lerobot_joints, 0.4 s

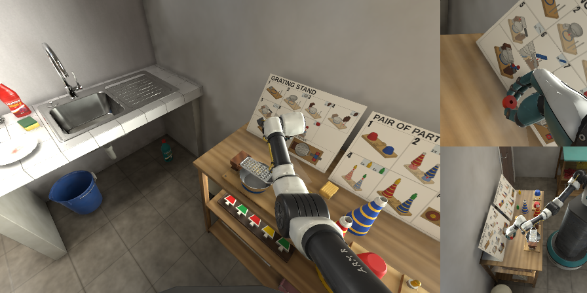R joints 50 0 49 -11 -62 18, 697 -262 73, 1 0 -100, 96 -28 0, 20, tips 14 28 124, 24 64 126, 6 62 125, -10 41 57, -21 41 52. Torso joints 353. Base. Head -1 43. Camera 92 -4 657, 71 -1 -70, -1 -100 0
{"j1.pos": 50.4, "j2.pos": 0.3, "j3.pos": 49.3, "j4.pos": -10.9, "j5.pos": -62.0, "j6.pos": 18.4, "grip.pos": 21, "thumb_x.pos": 14.3, "thumb_y.pos": 27.8, "thumb_z.pos": 124.3, "index_x.pos": 24.2, "index_y.pos": 63.6, "index_z.pos": 125.8, "middle_x.pos": 6.4, "middle_y.pos": 62.2, "middle_z.pos": 125.0, "ring_x.pos": -10.2, "ring_y.pos": 40.8, "ring_z.pos": 57.1, "little_x.pos": -21.4, "little_y.pos": 40.8, "little_z.pos": 51.9, "t1.pos": 352.5, "forward.pos": 0.0, "left.pos": 0.0, "turn_left.pos": 0.0, "pan.pos": -0.6, "tilt.pos": 42.5}

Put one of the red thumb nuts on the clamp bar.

{"j1.pos": 49.0, "j2.pos": -1.3, "j3.pos": 56.2, "j4.pos": -22.3, "j5.pos": -72.6, "j6.pos": 35.6, "grip.pos": 5, "thumb_x.pos": 17.3, "thumb_y.pos": 48.7, "thumb_z.pos": 117.4, "index_x.pos": 22.0, "index_y.pos": 50.7, "index_z.pos": 121.7, "middle_x.pos": 6.1, "middle_y.pos": 53.9, "middle_z.pos": 121.6, "ring_x.pos": -10.1, "ring_y.pos": 42.6, "ring_z.pos": 55.9, "little_x.pos": -21.0, "little_y.pos": 40.8, "little_z.pos": 51.8, "t1.pos": 352.5, "forward.pos": 0.0, "left.pos": 0.0, "turn_left.pos": 0.0, "pan.pos": -0.6, "tilt.pos": 42.5}
